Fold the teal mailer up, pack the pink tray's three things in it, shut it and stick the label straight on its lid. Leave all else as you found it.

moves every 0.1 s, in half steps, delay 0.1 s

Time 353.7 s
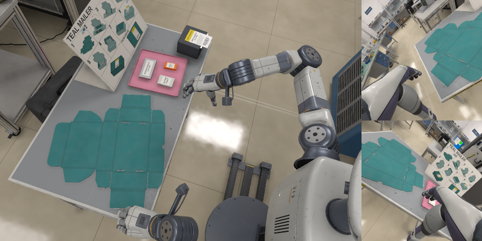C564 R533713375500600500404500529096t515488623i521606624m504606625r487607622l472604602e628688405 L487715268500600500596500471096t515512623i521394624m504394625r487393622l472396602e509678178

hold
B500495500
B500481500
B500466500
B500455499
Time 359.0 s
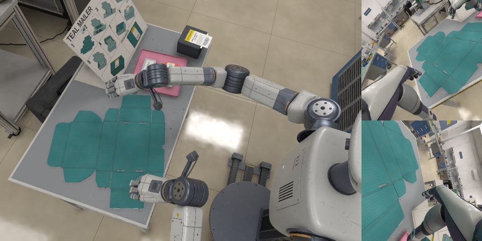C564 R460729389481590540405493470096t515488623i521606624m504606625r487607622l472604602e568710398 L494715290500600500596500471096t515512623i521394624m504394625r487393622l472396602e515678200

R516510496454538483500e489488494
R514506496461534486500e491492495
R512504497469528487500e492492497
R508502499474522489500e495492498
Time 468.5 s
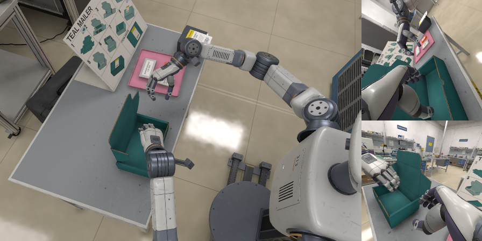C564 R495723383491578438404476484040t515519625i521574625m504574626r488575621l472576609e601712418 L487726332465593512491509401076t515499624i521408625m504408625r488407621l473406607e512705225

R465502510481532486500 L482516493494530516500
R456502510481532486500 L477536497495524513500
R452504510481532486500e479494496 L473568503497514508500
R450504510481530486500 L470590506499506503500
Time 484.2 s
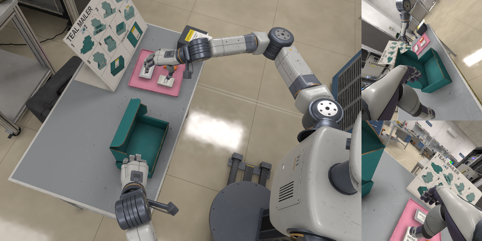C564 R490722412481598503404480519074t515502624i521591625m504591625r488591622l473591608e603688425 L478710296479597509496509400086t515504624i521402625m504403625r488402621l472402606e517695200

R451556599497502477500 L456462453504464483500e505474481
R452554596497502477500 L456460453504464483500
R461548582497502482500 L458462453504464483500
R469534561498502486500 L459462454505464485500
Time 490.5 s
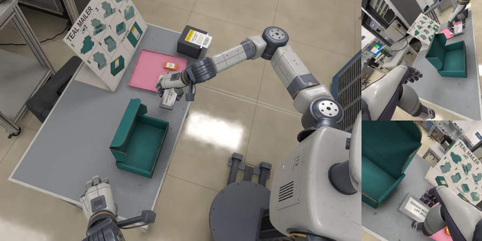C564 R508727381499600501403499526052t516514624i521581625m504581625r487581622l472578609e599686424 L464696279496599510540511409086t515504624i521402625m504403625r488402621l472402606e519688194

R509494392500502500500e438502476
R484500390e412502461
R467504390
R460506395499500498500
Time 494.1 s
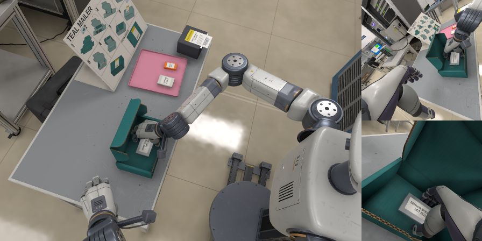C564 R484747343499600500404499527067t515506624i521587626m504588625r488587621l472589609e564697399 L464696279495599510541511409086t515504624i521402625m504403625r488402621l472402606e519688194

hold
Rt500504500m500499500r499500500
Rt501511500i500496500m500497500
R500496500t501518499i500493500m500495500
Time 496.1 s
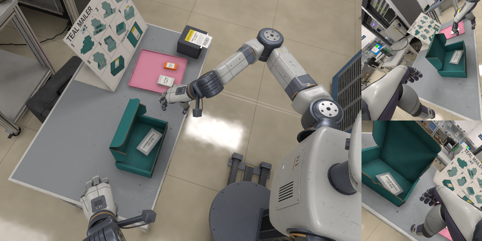C564 R511726374499600500402499517064t515507624i521586626m504586625r487587621l473589609e599687424 L464696279495599510541511409086t515504624i521402625m504403625r488402621l472402606e519688194

R493508551500462500500
R491508545500460500500
R491508541500460500500
R491506541500458500500
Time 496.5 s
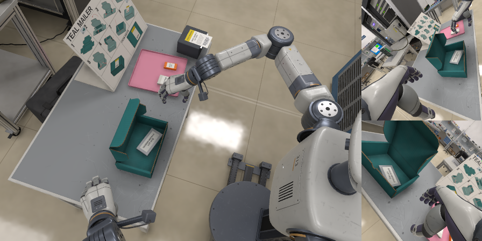C564 R510728383500600500400500494064t515507624i521586626m504586625r487587621l473589609e605687426 L464696279495599510541511409086t515504624i521402625m504403625r488402621l472402606e519688194

R489508541501460502500e507496501
R489508541501460502500
R491508541502460499500
R491508541502458499500
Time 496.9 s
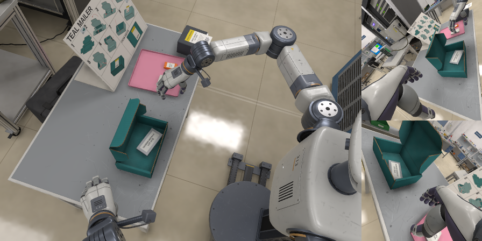C564 R508729392500600500407500464064t515507624i521586626m504586625r487587621l473589609e608687426 L464696279495599510541511409086t515504624i521402625m504403625r488402621l472402606e519688194

R491508541500458500500
R491510541500458500500
R491510541500460500500
R489508540501460502500
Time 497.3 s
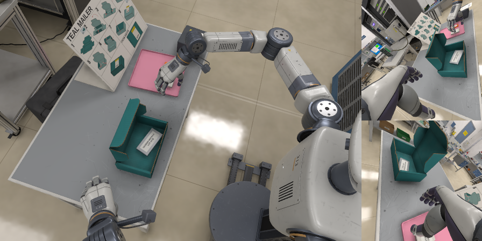C564 R506731400500600500421500439064t515507624i521586626m504586625r487587621l473589609e604689425 L464696279495599510541511409086t515504624i521402625m504403625r488402621l472402606e519688194

R489508540501460502500
R489508541502458499500
R491508541502458499500
R491508541500460500500
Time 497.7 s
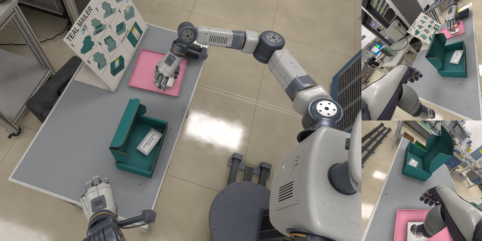C564 R504733408500600500441500419064t515507624i521586626m504586625r487587621l473589609e596691422 L464696279495599510541511409086t515504624i521402625m504403625r488402621l472402606e519688194

R491508541500460500500
R491508541502460499500
R489508540502460499500
R491506534502464499500
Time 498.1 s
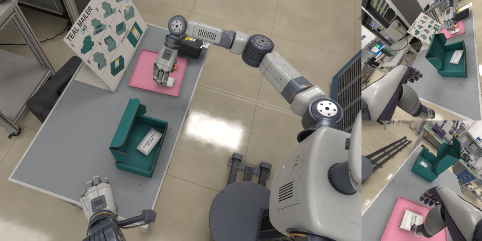C564 R502734416500600500465500406064t515507624i521586626m504586625r487587621l473589609e583690416 L464696279495599510541511409086t515504624i521402625m504403625r488402621l472402606e519688194

R496504521
R499502509502492499500
hold
hold
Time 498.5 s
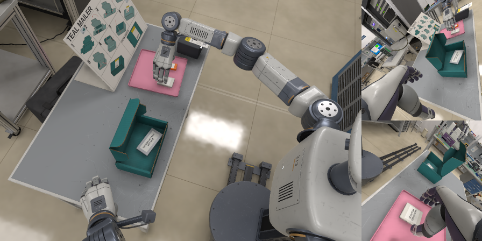C564 R501735419500600500475500403064t515507624i521586626m504586625r487587621l473589609e577689413 L464696279495599510541511409086t515504624i521402625m504403625r488402621l472402606e519688194

R500504500
R500516500500504500500
R500530500500506500500e509508505
R498542501501506502500
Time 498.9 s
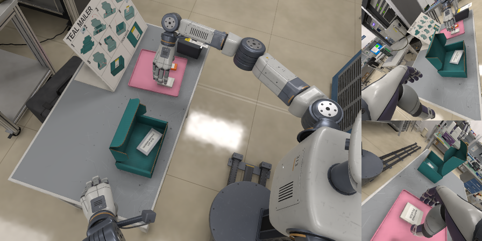C564 R501738419500600500473500404064t515507624i521586626m504586625r487587621l473589609e578690413 L464696279495599510541511409086t515504624i521402625m504403625r488402621l472402606e519688194

R497546499501504502500
R499546498
R500538500
R500522500
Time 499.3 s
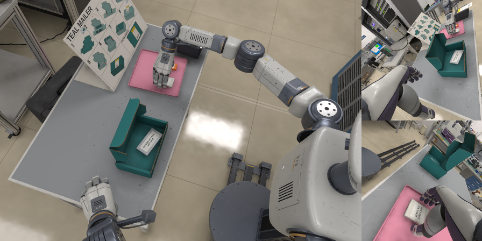C564 R501746419500600501471500404064t515507624i521586626m504586625r487587621l473589609e579694413 L464696279495599510541511409086t515504624i521402625m504403625r488402621l472402606e519688194

hold
hold
Rt500505500i500497500m500495500r500495500l500497500
Rl500497500
Rt500505500i500496500m500495500r500495500l499498499
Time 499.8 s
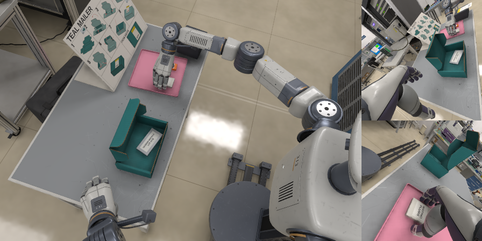C564 R501747419499600500471500404061t515509624i521585626m504584625r487585621l473586610e579694413 L464696279495599510541511409086t515504624i521402625m504403625r488402621l472402606e519688194

Rt500504500m500495500r500495500
Rt500504500i500496500m500495500r500495500
Rt500504500i500496500m500495500r500495500l500497499
Rt500504500i500496500m500495500r500495500l500494500
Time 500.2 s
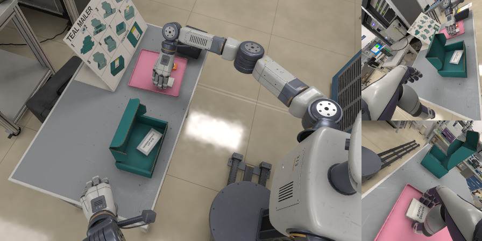C564 R501747419499600500471500404051t515514624i521583626m504578625r487579622l472585609e579694413 L464696279495599510541511409086t515504624i521402625m504403625r488402621l472402606e519688194

Rt500499500i500496500m501500500r500495500l500494500
Ri500495500m500501500r501500500l500494500
Ri500495500r500501500l500494500
Ri500495500l500494500
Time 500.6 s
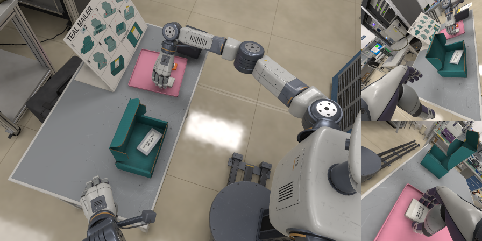C564 R501747419499600500471500404050t515513624i521579626m504577625r488576622l472577609e579694413 L464696279495599510541511409086t515504624i521402625m504403625r488402621l472402606e519688194

Ri500494500l500494500
Ri500494500l500494500
Rt500502500i500498500m500499500l500501500
Rt500507499i500497499m500498499r500499500
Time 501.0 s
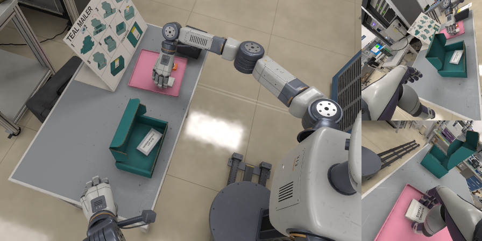C564 R501747419499600500471500404049t515512624i521575626m504578625r487577622l472569609e579694413 L464696278495599510541511409086t515504624i521402625m504403625r488402621l472402606e519688194

Rt501512499i500496499m500497499
Rt501513499i500493499r500498500
hold
Rt500512499i499491499m500496500l500499500
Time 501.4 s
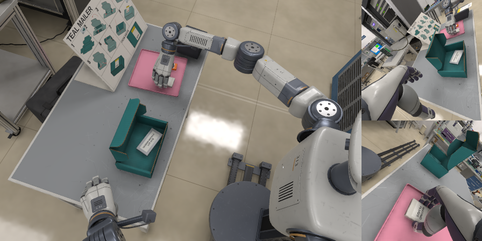C564 R501747419499600500471500404045t515515624i521575626m504576625r487576622l472572609e579694413 L464696279495599510541511409086t515504624i521402625m504403625r488402621l472402606e519688194

Rr500498500
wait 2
R501498502
R501478502
R500456500500502500500
R501436491500508500500
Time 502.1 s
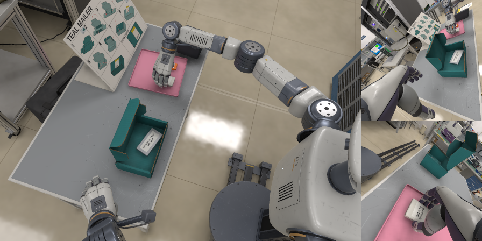C564 R501743419499600501471500404045t515515625i521575626m504576625r487576622l472572609e579693413 L464696279496599510541511409086t515504624i521402625m504403625r488402621l472402606e519688194

R505432481500516500500
R508446468500526500500e551484533
R509470459500534500500e560490533
R511486454498538501500
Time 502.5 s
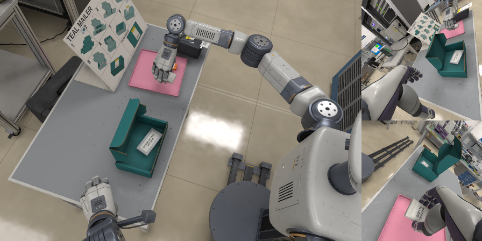C564 R502733413500600501456501410045t515515625i521575626m504576625r487576622l472572609e588690419 L464696279496599510541511409086t515504624i521402625m504403625r488402621l472402606e519688194

R512490451498540501500
R512492451498540501500
R512492451498540501500
R513492453498538501500
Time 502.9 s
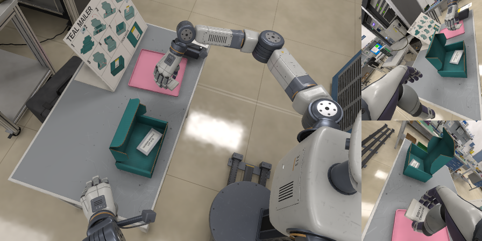C564 R505731404499600501433500426045t515515625i521575626m504575625r487576622l472572609e599689424 L464696279496599510541511409086t515504624i521402625m504403625r488402621l472402606e519688194

R513492453500538500500
R510492452499540498500
R510490452498540501500
R510490452498540501500
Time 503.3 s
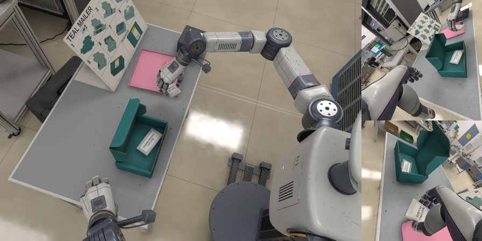C564 R507729394500600501416500446045t515515625i521575626m504575625r487576622l472572609e606688425 L464696279496599510541511409086t515504624i521402625m504403625r488402621l472402606e519688194

R512492451500538500500e515486505
R512492451500540500500e505486502
R512492451498540501500e500490500
R510492452498540501500e490494498
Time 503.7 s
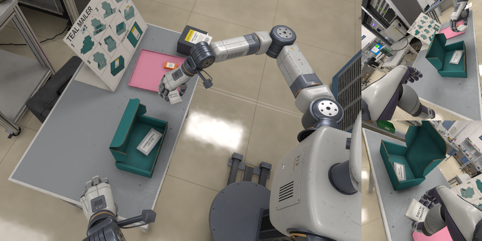C564 R509728385499600501404500471045t515515625i521575626m504575625r487576622l472572609e607686426 L464696279496599510541511409086t515504624i521402625m504403625r488402621l472402606e519687194

R509490450499540498500e484492498
R508492447499538498500
R500492439500538500500
R490498424500536500500
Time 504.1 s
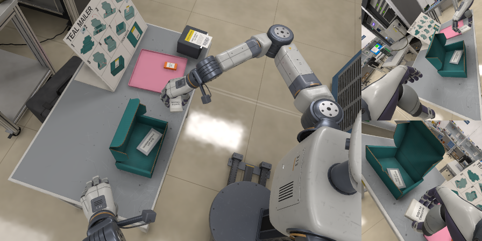C564 R511726374500600500400500497045t515515625i521575626m504575625r487576622l472572609e602685425 L464696279495599510541511409086t515504624i521402625m504403625r488402621l472402606e519688194

R477500410500534500500
R465502397500530500500
R459504393500526500500e385500438
R456506401500522500500e393500432
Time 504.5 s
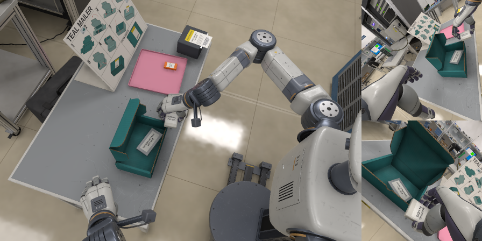C564 R505726355500600500402500518045t515515625i521575626m504575625r487576622l472572609e581686416 L464696279495599510541511409086t515504624i521402625m504403625r488402621l472402606e519688194

R453508420500518500500e413498437
R437512449500512500500
R423514476
R423512493
